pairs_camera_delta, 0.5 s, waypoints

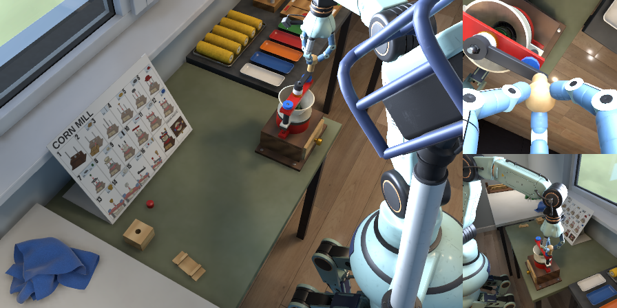R 239 -285 1390, -2 67 74, 50 -64 59, 23, tips 0 -19 145, 17 10 145, -19 10 145. Base. Camera 1190, 0 -62 -78

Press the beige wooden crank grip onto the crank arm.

position x=+0 y=+6 z=+7 grip=-15 thumb thumb_x=+0 thumb_y=+25 thumb_z=-15 index index_x=-32 index_y=-17 index_z=-23 middle middle_x=+32 middle_y=-20 middle_z=-25 | base forward=+0 left=+0 turn_left=+0.0
